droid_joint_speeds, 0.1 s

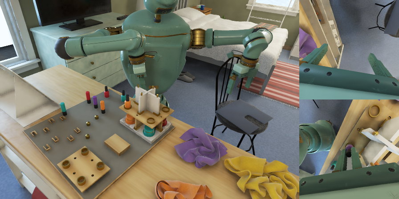R joints 113 38 -80 118 -110 107 -41, 441 -91 171, 0 21 -98, 100 -1 0, 13. L joints 133 67 -104 110 145 -120 106, 477 344 174, 0 0 -100, -38 92 0, 110. Torso joints 199. Camera 1190 -161 634, -81 11 -58, 10 99 5

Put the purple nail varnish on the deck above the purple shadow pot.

[-0.04, 0.00, -0.03, 0.01, -0.03, -0.04, 0.02, 1.00, 0.00, 0.00, 0.00, 0.00, 0.00, 0.00, 0.00, 0.00, 0.000]
